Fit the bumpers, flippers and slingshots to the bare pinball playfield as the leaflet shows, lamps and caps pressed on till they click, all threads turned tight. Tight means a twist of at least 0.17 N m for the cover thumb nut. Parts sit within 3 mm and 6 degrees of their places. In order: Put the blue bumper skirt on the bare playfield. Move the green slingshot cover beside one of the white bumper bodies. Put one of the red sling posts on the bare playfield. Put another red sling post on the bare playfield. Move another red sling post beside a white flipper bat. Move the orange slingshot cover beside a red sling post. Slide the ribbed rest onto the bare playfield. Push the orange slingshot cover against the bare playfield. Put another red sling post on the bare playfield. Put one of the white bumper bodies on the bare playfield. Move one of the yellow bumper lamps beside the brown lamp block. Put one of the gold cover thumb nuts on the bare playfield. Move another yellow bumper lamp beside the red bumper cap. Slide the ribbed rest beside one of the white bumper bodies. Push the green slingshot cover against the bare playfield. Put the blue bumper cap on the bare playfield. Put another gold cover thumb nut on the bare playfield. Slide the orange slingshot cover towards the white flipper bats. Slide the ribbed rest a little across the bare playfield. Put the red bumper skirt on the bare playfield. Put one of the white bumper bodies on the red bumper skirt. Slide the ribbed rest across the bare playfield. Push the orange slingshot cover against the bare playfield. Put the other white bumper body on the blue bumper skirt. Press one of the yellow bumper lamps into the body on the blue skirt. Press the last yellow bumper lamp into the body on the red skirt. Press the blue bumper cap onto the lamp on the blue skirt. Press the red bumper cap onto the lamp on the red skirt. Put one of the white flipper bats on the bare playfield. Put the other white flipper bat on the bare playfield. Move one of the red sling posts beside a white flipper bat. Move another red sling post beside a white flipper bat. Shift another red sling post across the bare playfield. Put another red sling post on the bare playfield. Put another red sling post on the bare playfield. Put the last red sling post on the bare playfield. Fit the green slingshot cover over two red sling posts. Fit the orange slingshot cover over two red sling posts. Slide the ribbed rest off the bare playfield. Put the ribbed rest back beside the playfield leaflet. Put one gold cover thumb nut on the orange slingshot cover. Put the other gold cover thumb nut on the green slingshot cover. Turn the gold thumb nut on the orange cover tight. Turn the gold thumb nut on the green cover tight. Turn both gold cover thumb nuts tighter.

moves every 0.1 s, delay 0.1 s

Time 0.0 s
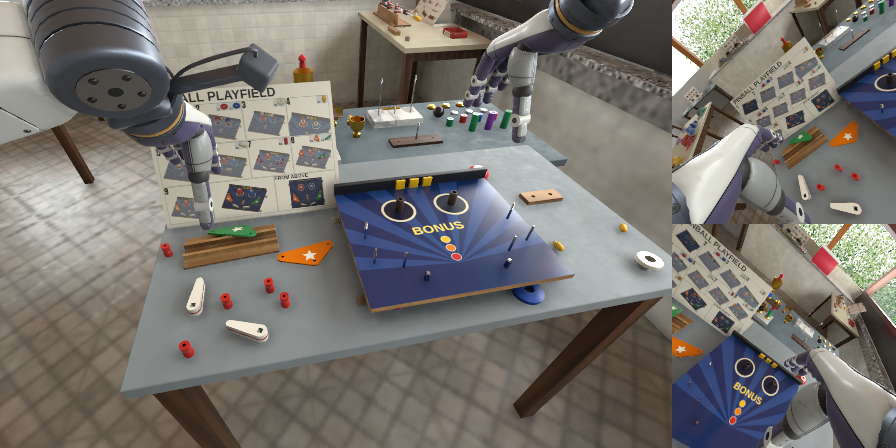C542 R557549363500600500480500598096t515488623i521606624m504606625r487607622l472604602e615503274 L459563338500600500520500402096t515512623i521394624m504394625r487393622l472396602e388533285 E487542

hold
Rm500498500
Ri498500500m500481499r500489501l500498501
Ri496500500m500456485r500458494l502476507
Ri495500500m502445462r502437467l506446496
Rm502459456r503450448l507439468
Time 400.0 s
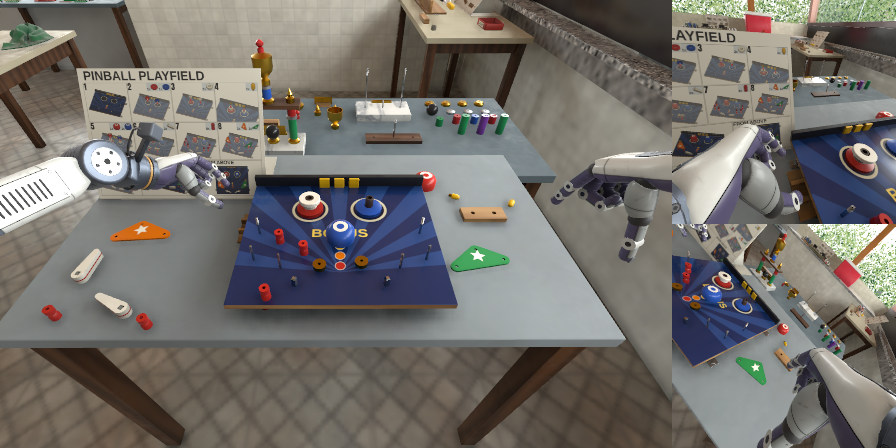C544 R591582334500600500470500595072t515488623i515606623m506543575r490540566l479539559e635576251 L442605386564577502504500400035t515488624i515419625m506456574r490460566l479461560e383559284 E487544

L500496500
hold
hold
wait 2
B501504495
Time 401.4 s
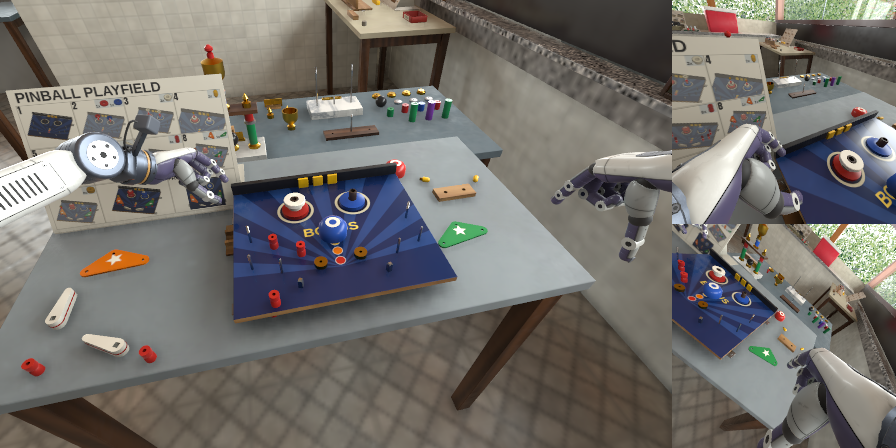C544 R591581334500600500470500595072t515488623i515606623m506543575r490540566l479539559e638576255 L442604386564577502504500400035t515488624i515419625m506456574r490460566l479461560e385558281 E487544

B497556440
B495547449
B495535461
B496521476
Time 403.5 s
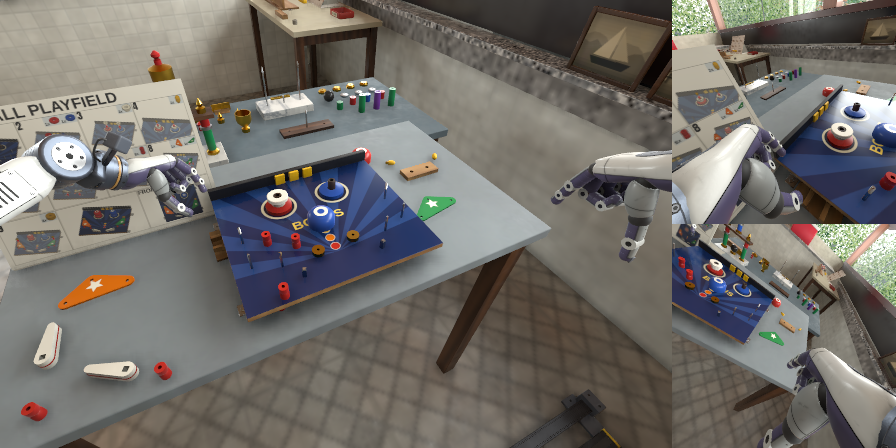C544 R591582334500600500470500595072t515488623i515606623m506543575r490540566l479539559e635576251 L423609378547588497478508403035t515488624i515419625m506456574r490460566l479461560e378568276 E487544

L448512474507519513500e490518479
L443513469508520513500e489519477
L440513465509521513500e490520477
L439513461509522513500e490517475
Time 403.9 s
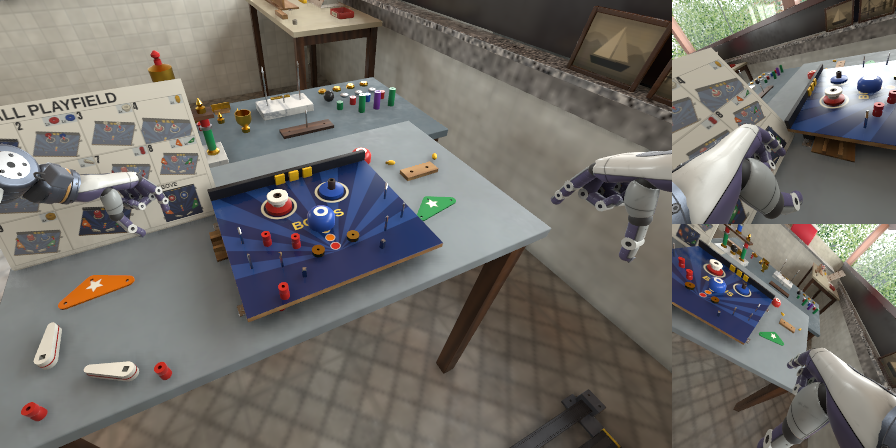C544 R591582334500600500470500595072t515488623i515606623m506543575r490540566l479539559e635576251 L400614367530595497452512413035t515488624i515419625m506456574r490460566l479461560e373575268 E487544

L439512459509522512500e491514475
L441511456509522512500e491512475
L444509455509521511500e492511475
L447507454509520510500e492509476
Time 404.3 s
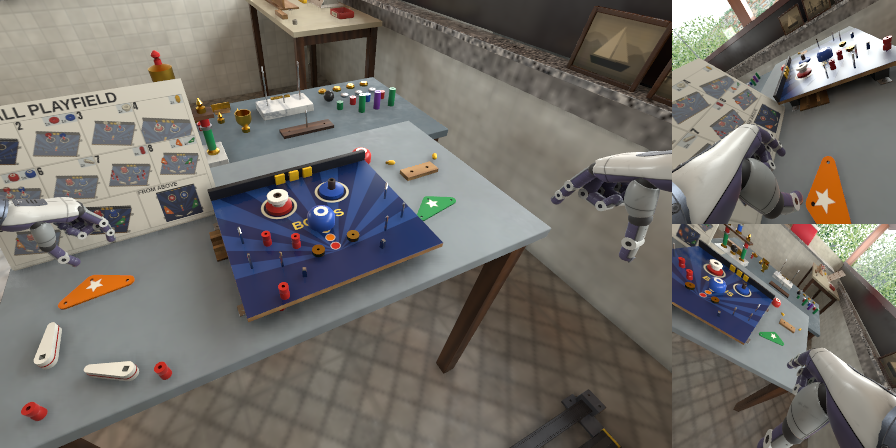C544 R591582334500600500470500595072t515488623i515606623m506543575r490540566l479539559e635576251 L376618351514599504427513433035t515488624i515419625m506456574r490460566l479461560e370580257 E487544

L452505456508519508500e493505478
L458503459507518507500e495504482
L465502463507516506500e496504483
L471501467506514505500e496502485
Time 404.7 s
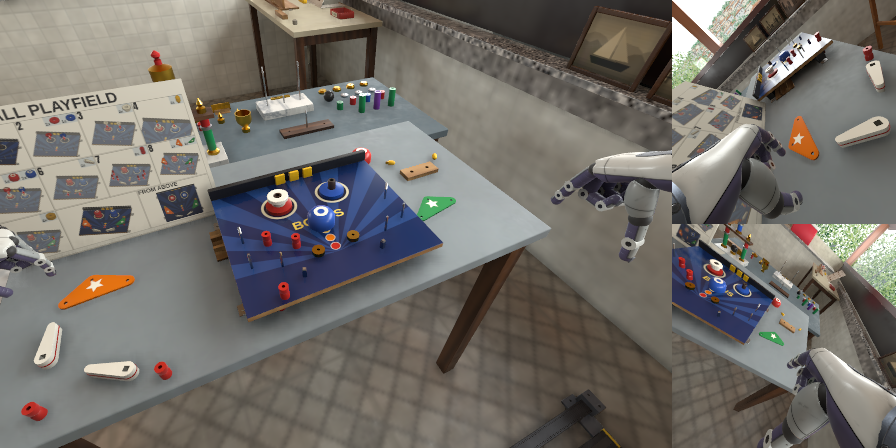C544 R591582334500600500470500595072t515488623i515606623m506543575r490540566l479539559e635576251 L360620337507599511413512451035t515488624i515419625m506456574r490460566l479461560e367583249 E487544

L477500473505511504500e497501487
L482499479504509503500e498500491
L489500486503506502500e499501494
L494500493
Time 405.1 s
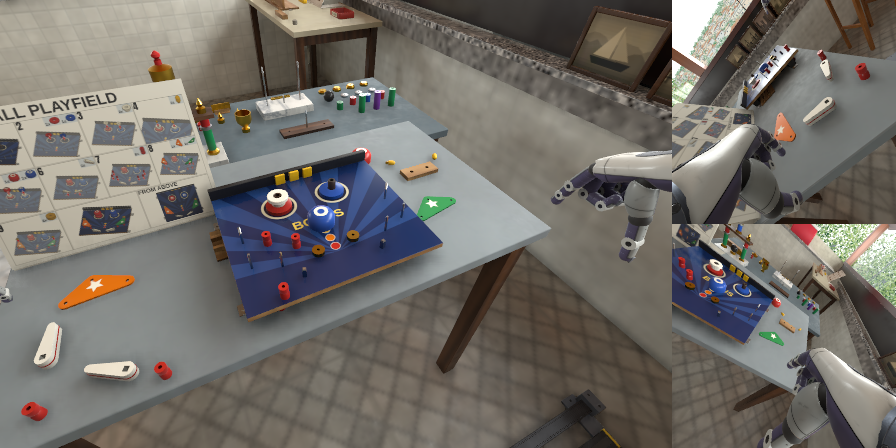C544 R591582334500600500470500595072t515488623i515606623m506543575r490540566l479539559e635576251 L351620326504598519407510466035t515488624i515419625m506456574r490460566l479461560e366583245 E487544

hold
hold
hold
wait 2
Lt502499500i500498500
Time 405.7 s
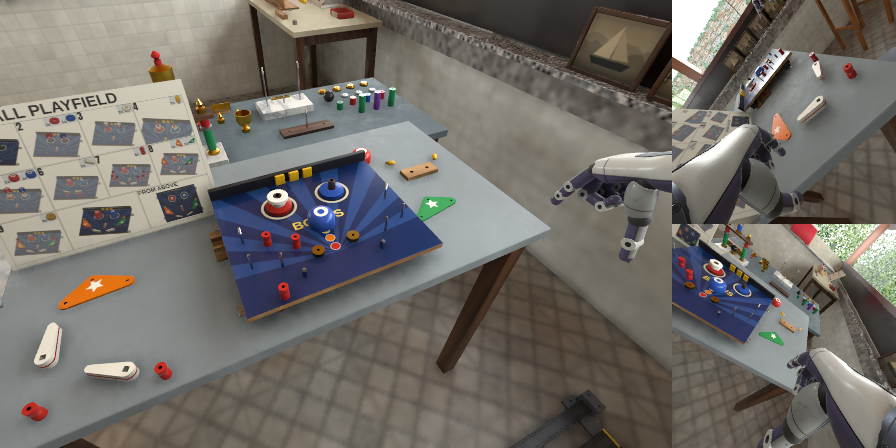C544 R591582334500600500470500595072t515488623i515606623m506543575r490540566l479539559e635576251 L350620326504598519406510467035t515488624i515419625m506456574r490460566l479461560e366583244 E487544

Lt523489500i501484499m499500512r500501504
Lt547465490i504463491m498480541r499496528l500501510
Lt551443473i507453481m497430548r495459552l494486536
Lt528431458i509459477m499398517r493406534l483448542
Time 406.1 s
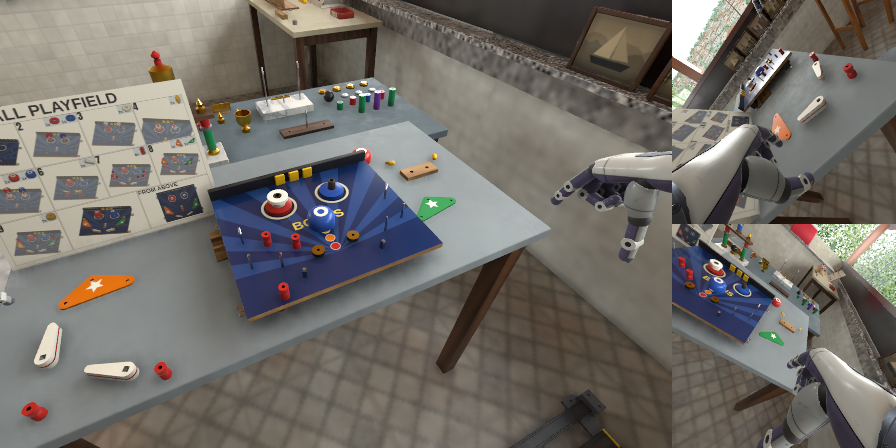C544 R591582334500600500470500595072t515488623i515606623m506543575r490540566l479539559e635576251 L350620326504598519406510466033t562457616i519383617m504434618r489454598l479461575e366583244 E487544

Lt496440458i508475482m500417489r494403501l480423517
Lt484464475i505488489r497443483l486437493
Lt485484490i502495494m500489491r500485489
Lt492495498m500493493r500493493l501491492
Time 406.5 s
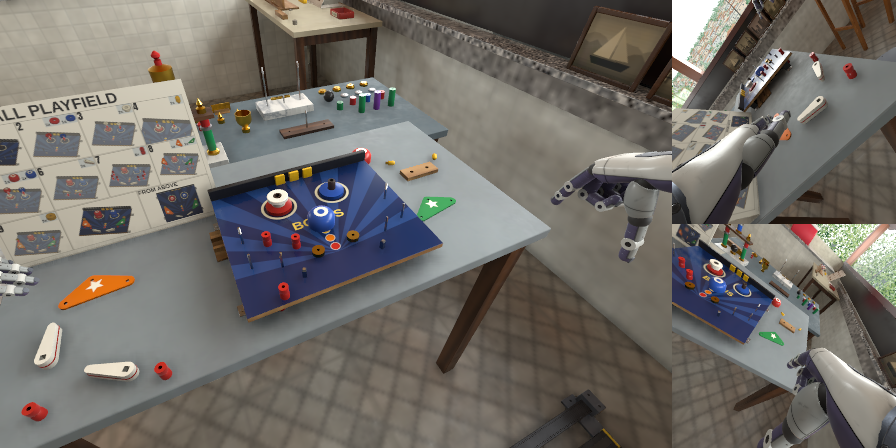C544 R591582334500600500470500595072t515488623i515606623m506543575r490540566l479539559e635576251 L350620326504598519406510467028t559398575i527358598m504352607r483361604l460384592e366583244 E487544

Ll501494494
hold
hold
Ll499498499
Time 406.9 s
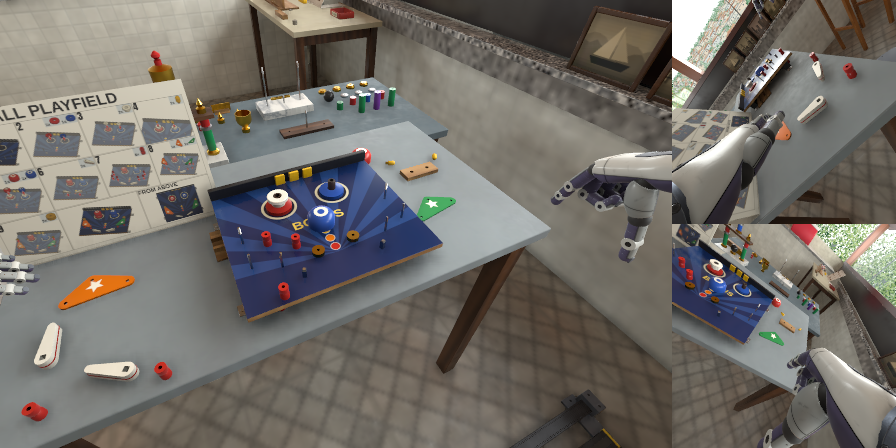C544 R591582334500600500470500595072t515488623i515606623m506543575r490540566l479539559e635576251 L350620326504598519406510467030t555396575i527357596m504347602r483356598l461378586e366583244 E487544

hold
hold
hold
hold
L503506500
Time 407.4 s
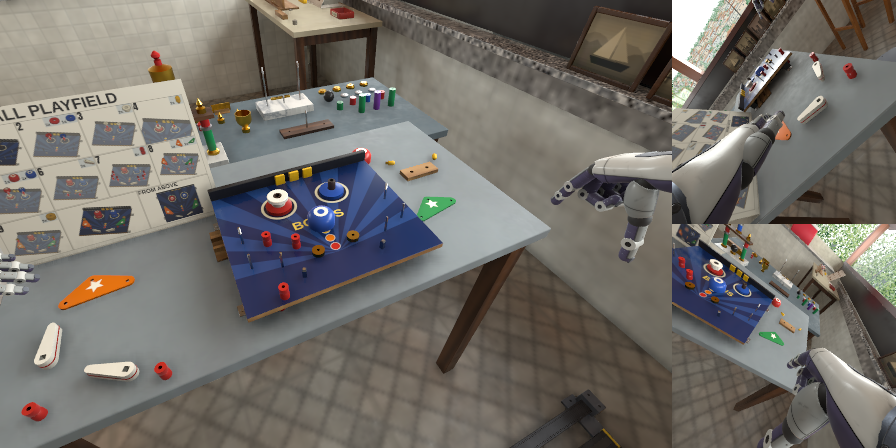C544 R591582334500600500470500595072t515488623i515606623m506543575r490540566l479539559e635576251 L350620326504598519406510467030t555396575i527357596m504347602r483356598l460377585e366583244 E487544

L507514501499499499500
L513527502498498498500
L516534503498498497500
L516537503498498497500
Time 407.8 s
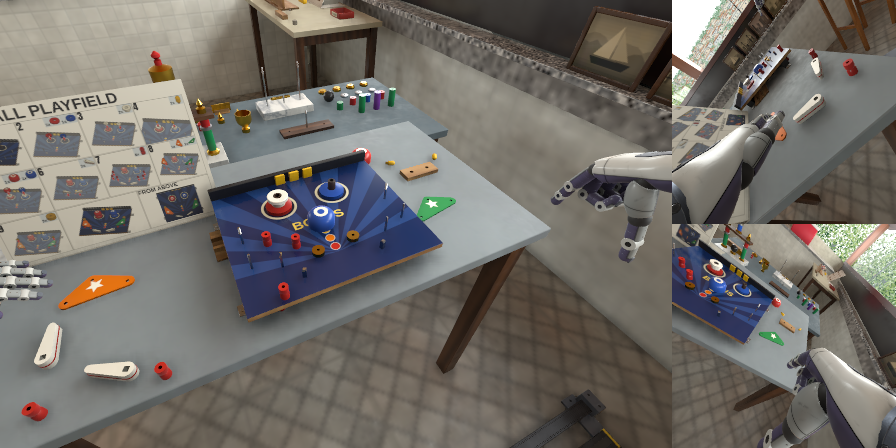C544 R591582334500600500470500595072t515488623i515606623m506543575r490540566l479539559e635576251 L356631326506598516407512464030t555396575i527357596m504347602r483356598l460377585e367587244 E487544

L513531503499498497500
L509525501
L503518500500499500500
L499513499499500502500
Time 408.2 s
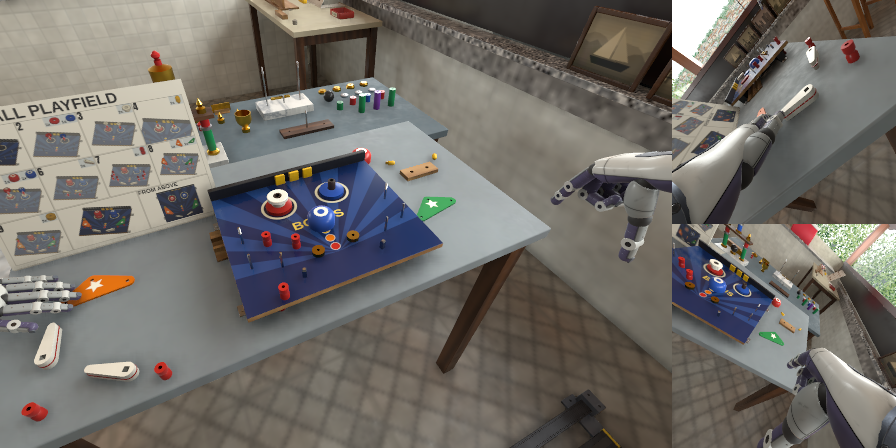C544 R591582334500600500470500595072t515488623i515606623m506543575r490540566l479539559e635576251 L358640327508598516408513462030t555396575i527357596m504345600r483356598l460377585e370592244 E487544

L497509499499500503500
L497507499
L498505499
L499504499498500502500i500500501m501504506
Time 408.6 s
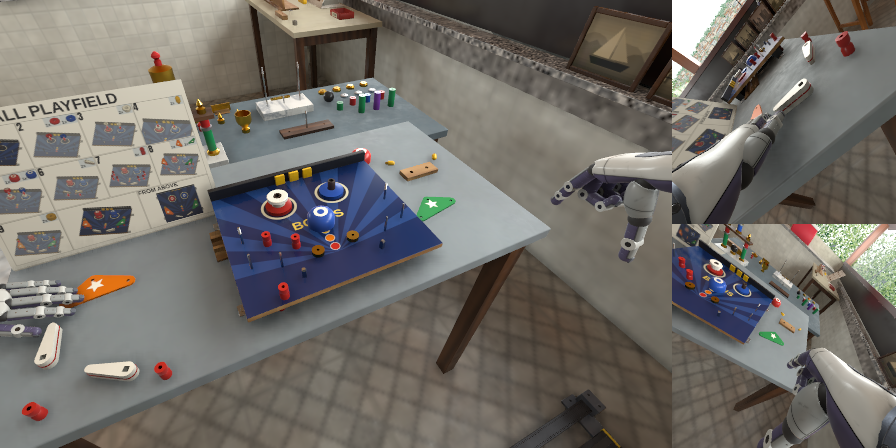C544 R591582334500600500470500595072t515488623i515606623m506543575r490540566l479539559e635576251 L358641327507598516408513463032t555396575i527356595m503342596r483355596l460377585e370592244 E487544

Lm501505506r500501501
Li500502502m502507509
L500504500i500502502m502508510r500501502
L499504505i500502502m502509510
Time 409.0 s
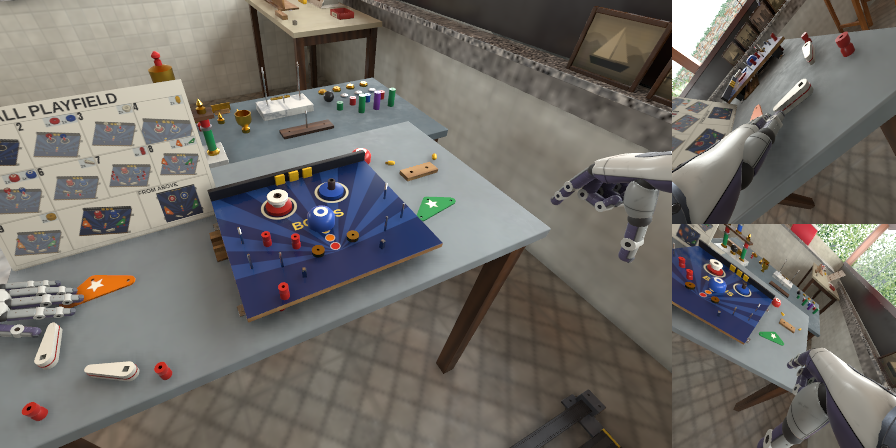C544 R591582334500600500470500595072t515488623i515606623m506543575r490540566l479539559e635576251 L358641327507599516408513462032t555396575i527356596m504343597r482354597l460377585e370592244 E487544

L499505512498501502500i500502503m502509510r500501502
L503505519498502503500m501510510r500502502
L509505522498502503500r500503503
L517505520
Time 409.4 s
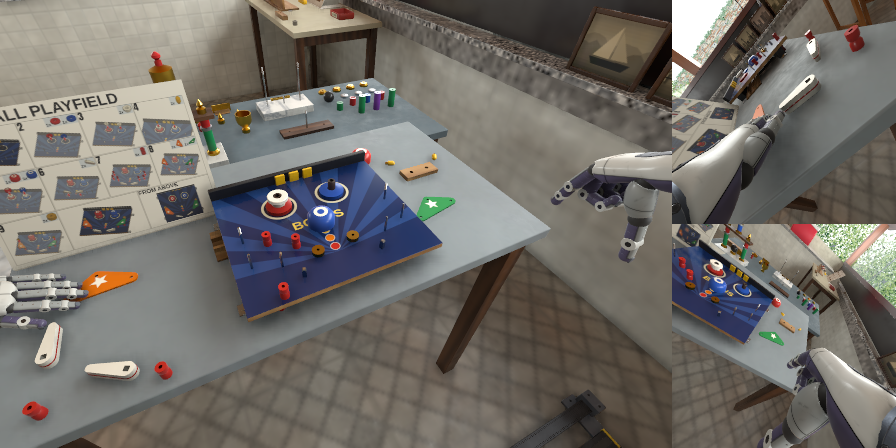C544 R591582334500600500470500595072t515488623i515606623m506543575r490540566l479539559e635576251 L360640333508598516407513465030t555396575i527357597m506345599r483356599l460377585e372592251 E487544

L524506516m498510511r499500499
L528506514i500501500m498511512
L530506513i500500499r500498498
L530507512i501500500m500509510e502505498
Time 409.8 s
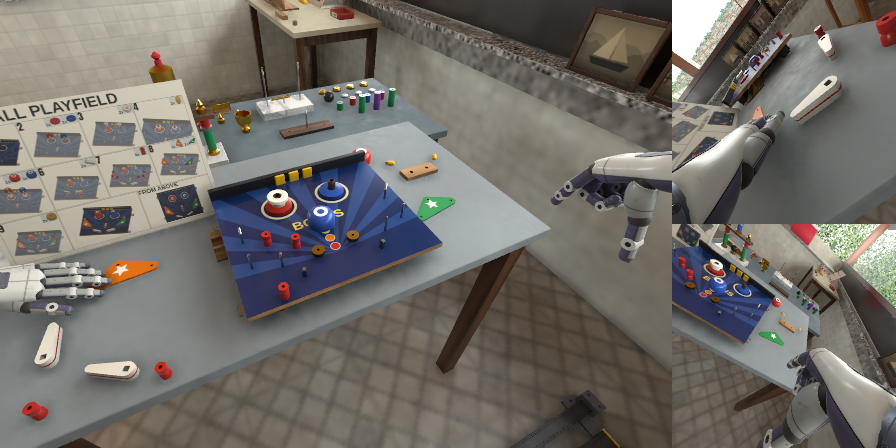C544 R591582334500600500470500595072t515488623i515606623m506543575r490540566l479539559e635576251 L371640339508598516407514465030t555396575i527358597m503346601r482355597l460377585e374594253 E487544

L531507509i500499500m501509510e502506496
L530507506i500499500
L531506506i500500499m503511512
L527507506
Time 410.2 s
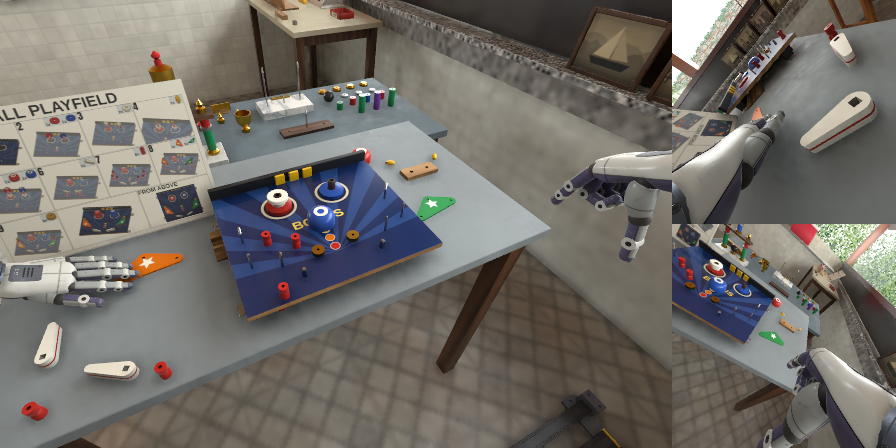C544 R591582334500600500470500595072t515488623i515606623m506543575r490540566l479539559e635576251 L381640341508598516408514464031t555396575i527356597m502345600r482355597l460377585e375597251 E487544

L523507508m504511512
L519508508i500499498m505511511
L518508509
L520508510497500503500i500498497
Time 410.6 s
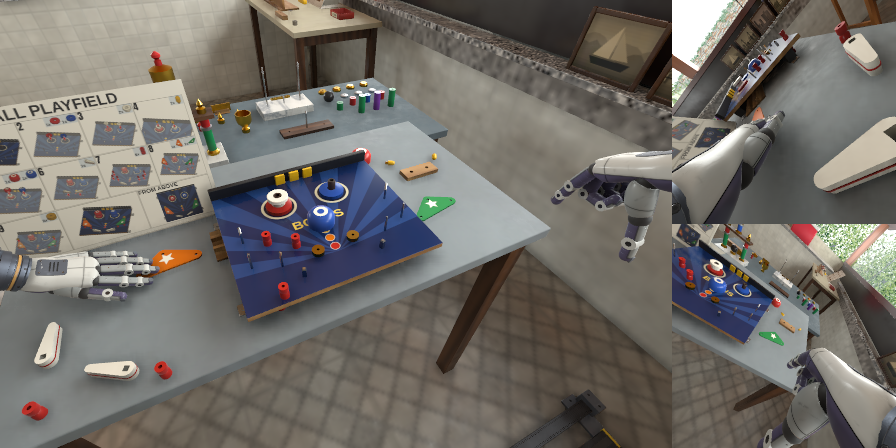C544 R591582334500600500470500595072t515488623i515606623m506543575r490540566l479539559e635576251 L389640344509598517408514464029t555396575i526358599m504346601r482355597l460377585e377599253 E487544

L524509511497500503500i500498496m503511511
L528509512498500503500i500498496
L529509513498501503500i501498495
L530509513497501503500
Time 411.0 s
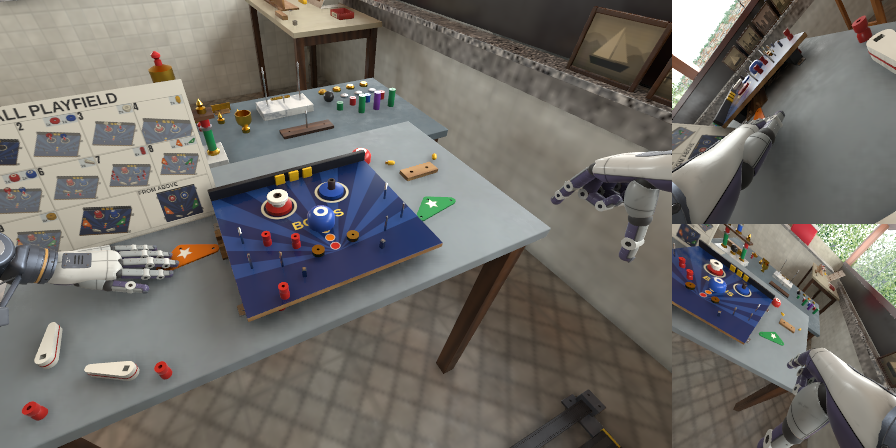C544 R591582334500600500470500595072t515488623i515606623m506543575r490540566l479539559e635576251 L399640349511598517408516464030t555396575i526357598m505346601r482355597l460377585e380601256 E487544

L529508513497500503500
L530509513497500503500i500500501
L530510513498500502500i499502503m501512512
L529511512498500500500i499502503
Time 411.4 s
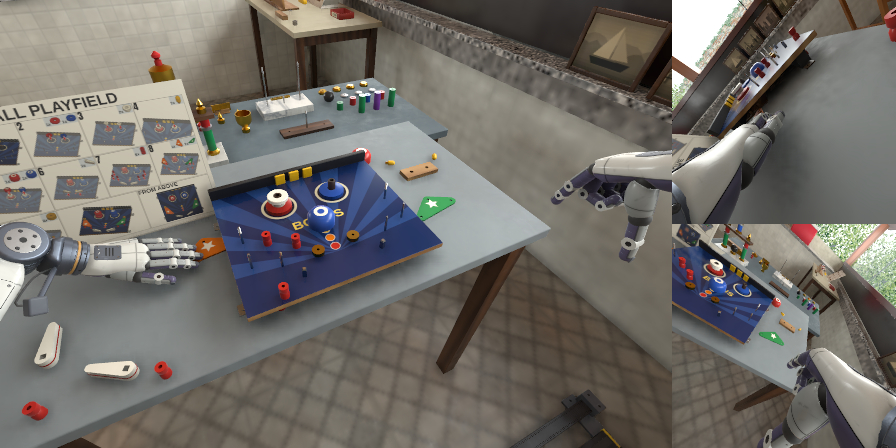C544 R591582334500600500470500595072t515488623i515606623m506543575r490540566l479539559e635576251 L410641354513598517408518464030t555396575i527357596m505346601r482355597l460377585e384603260 E487544

L529513512498500499500i500500501
L528514511498500497500
L529515511498500496500i500499499m501512512
L528516510498500494500e514507510
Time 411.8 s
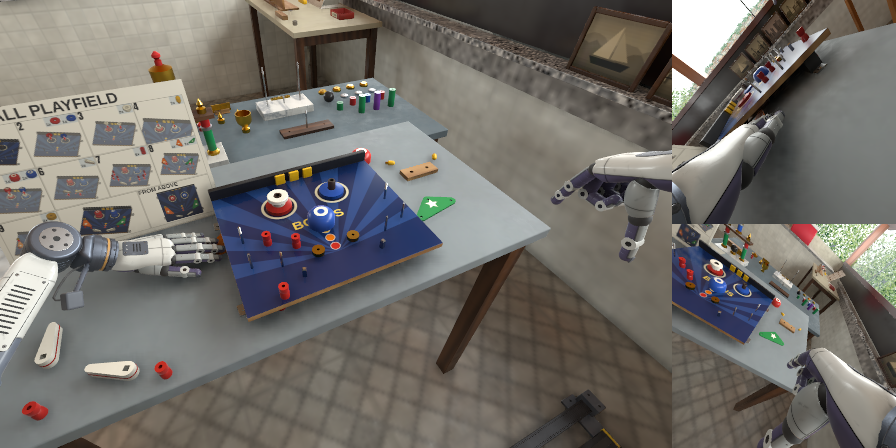C544 R591581334500600500470500595072t515488623i515606623m506543575r490540566l479539559e635576251 L422643359523596518411528464030t555396575i527357597m505346601r482355597l460377585e390607264 E487544

L528516510498500493500
L527516510497499491500m501512512
L528516509496499491500
L527514509496500492500
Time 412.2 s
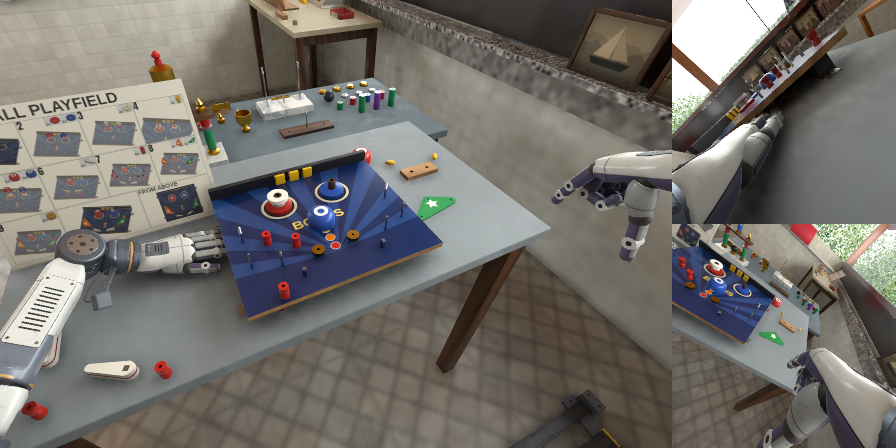C544 R591581334500600500470500595072t515488623i515606623m506543575r490540566l479539559e635576251 L433646362538591518417542463030t555396575i526356597m505346602r482354597l460377585e397610267 E487544

L527512509496500493500m500512512r501500499
L524510508497500496500
L520508508498500499500r501501501
L513507505r500501502
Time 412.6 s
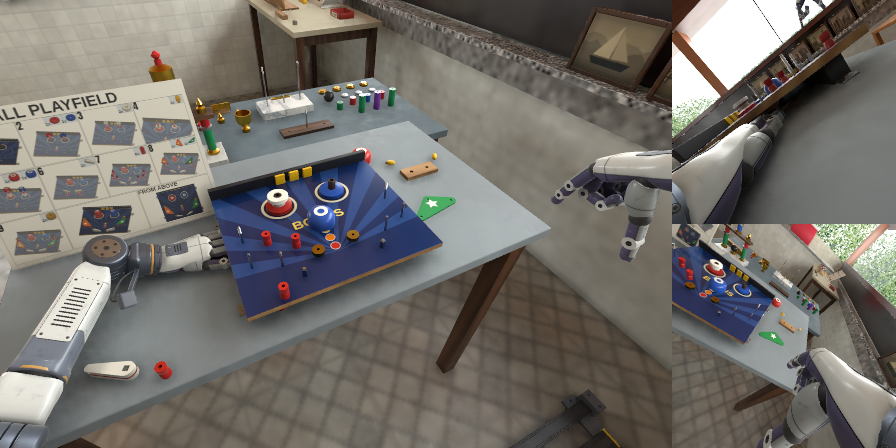C544 R591581334500600500470500595072t515488623i515606623m506543575r490540566l479539559e635576251 L441647365546587517421549462029t555396575i526356597m506347603r483354596l460377585e403612271 E487544

Lm499511510
hold
Lr500501500
Lm498510510r499500500
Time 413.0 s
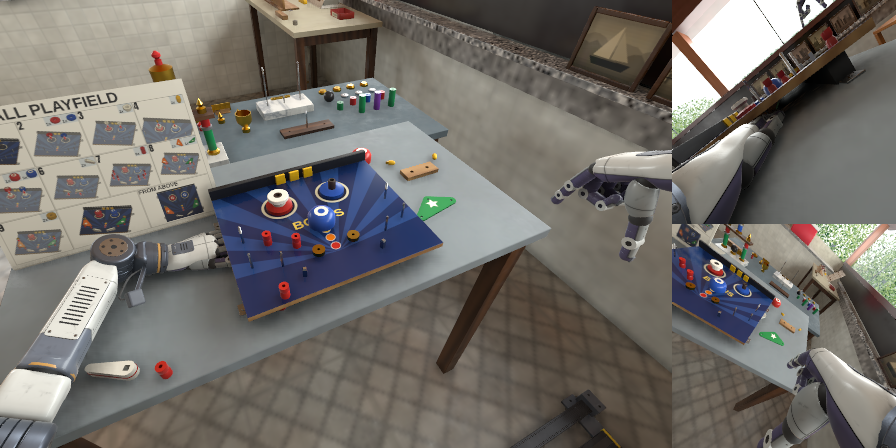C544 R591581334500600500470500595072t515488623i515606623m506543575r490540566l479539559e635576251 L442647366545587517421548462029t555396575i526356597m506347603r483354597l460377585e403612271 E487544

Lr500501501
L500506499
L494506496497501503500m498510510r500502502
L484505493497501506500
L472502489498500512500
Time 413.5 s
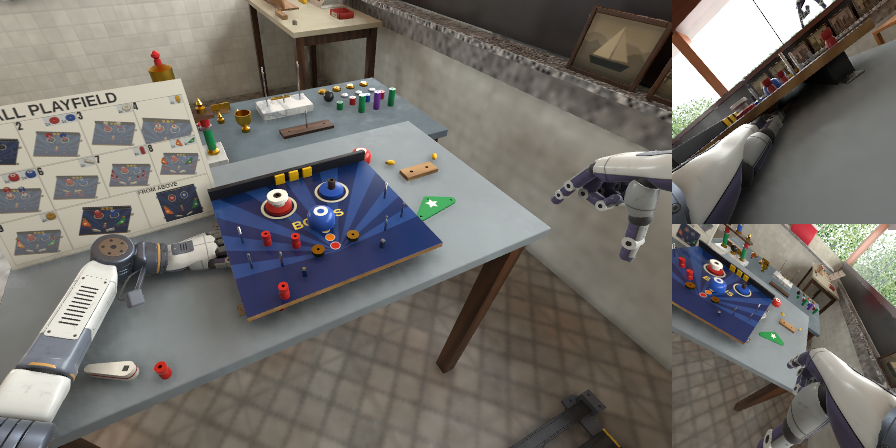C544 R591581334500600500470500595072t515488623i515606623m506543575r490540566l479539559e635576251 L441647365545588517421548462030t555396575i526356597m504347602r482354596l460377585e402612270 E487544

L463499486499500517500r500503503
L460497485499501519500
L461497485498501519500
L464497486497501517500r501503504
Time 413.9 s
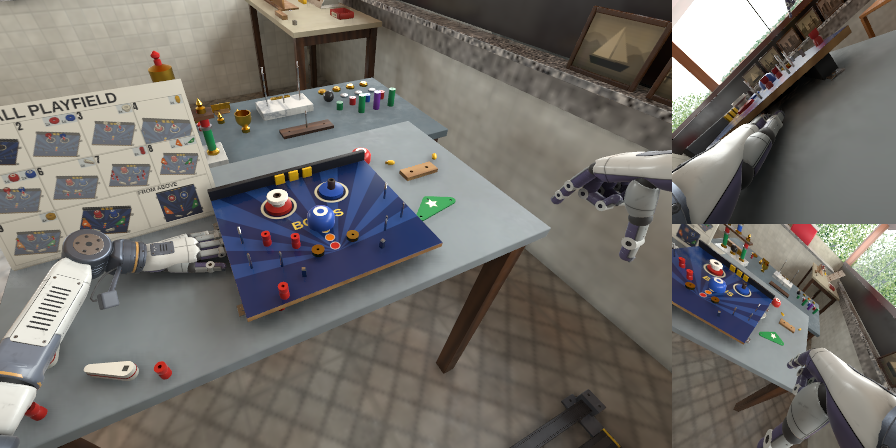C544 R591581334500600500470500595072t515488623i515606623m506543575r490540566l479539559e635576251 L428645361528594518413533464030t555396575i526356596m503345600r482355597l460377585e393608266 E487544

L468499487497501514500m501512512
L474501489496501510500m502513513e485488493
L482501492497500507500r501501502
L492498496498500503500m502514514r501501501
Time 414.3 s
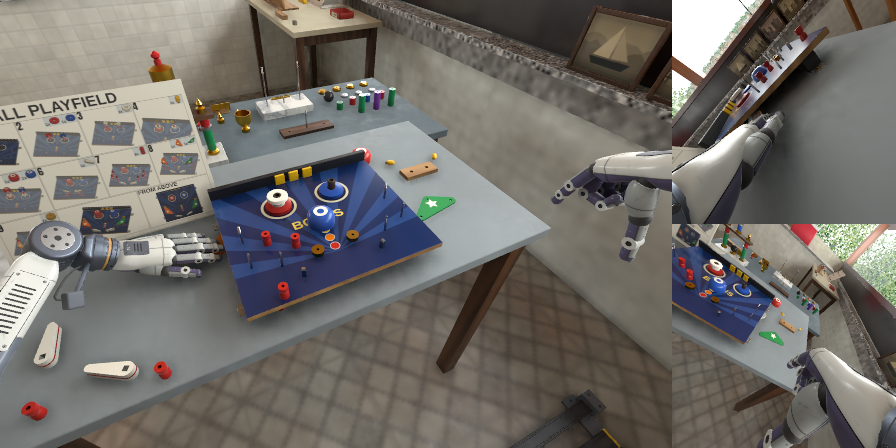C544 R591581334500600500470500595072t515488623i515606623m506543575r490540566l479539559e635576251 L416642356516597517409521464031t555396575i526356596m503345600r482356599l460377585e386604262 E487544

L499494499499500501500m502514513
L501489501m502513512r500499498
L499484500r500497496
L497481499m502506505
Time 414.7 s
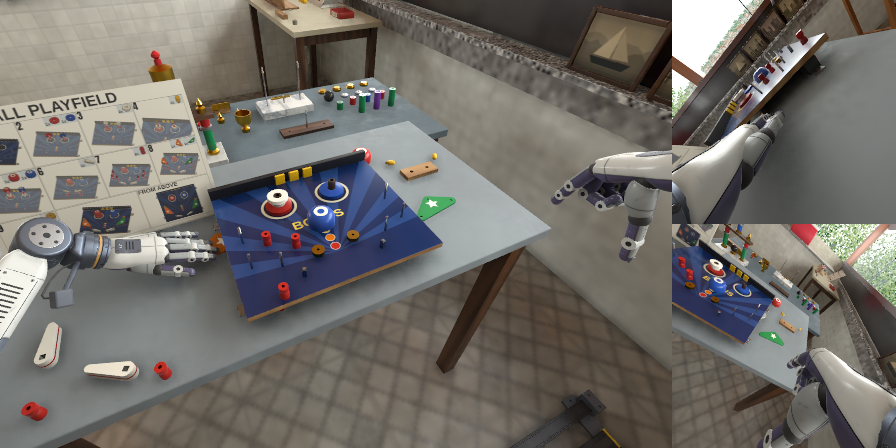C544 R591582334500600500470500595072t515488623i515606623m506543575r490540566l479539559e635576251 L416637356515597517409520464024t555396575i526356596m505357612r483359602l460377585e385603262 E487544

L495483498499500502500m501496497
L490490496m499490491
L482496492499500502500m499490490
L472499487499500502500m499493493
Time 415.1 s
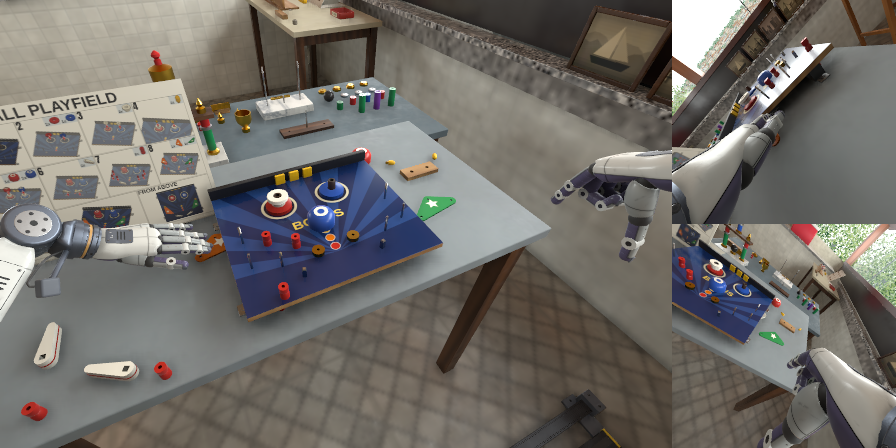C544 R591582334500600500470500595072t515488623i515606623m506543575r490540566l479539559e635576251 L413633355513598516409519464027t555396575i526356596m505352607r483359602l460377585e383601261 E487544

L469499485500501502500
L474500488500500502500
L484500493
L493500497
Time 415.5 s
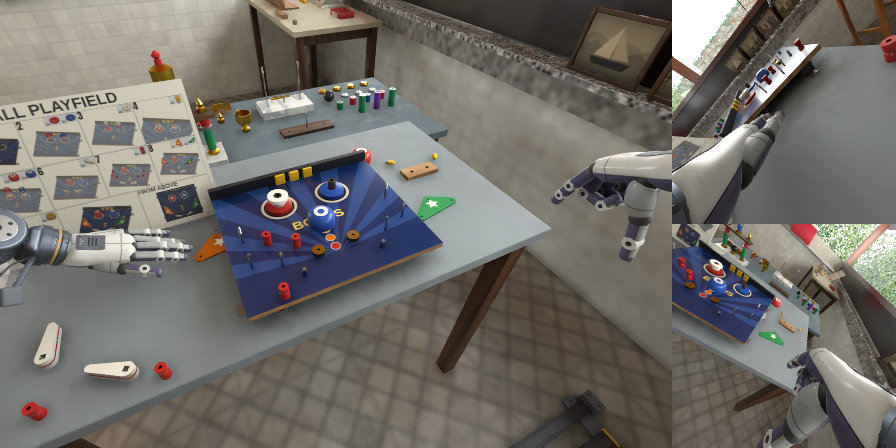C544 R591581334500600500470500595072t515488623i515606623m506543575r490540566l479539559e635576251 L403633350511598516408516464030t555396575i526356596m505347602r483359602l460377585e379599257 E487544

hold
hold
hold
hold
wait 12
